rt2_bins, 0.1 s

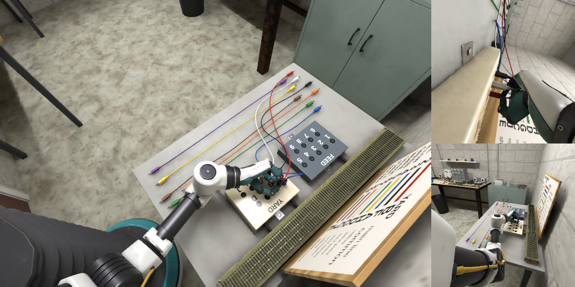R 529 -528 68, -11 -92 -37, 97 -17 15, 0, tips 17 39 106, 19 53 108, 7 45 63, -10 43 56, -22 42 51. Base. Camera 292 -471 694, 40 25 -88, 45 -89 -5

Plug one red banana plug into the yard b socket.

0 128 128 127 128 128 128 255 128 127 128 128 129 129 128 128 129 128 127 129 128 128 128 128 128 128
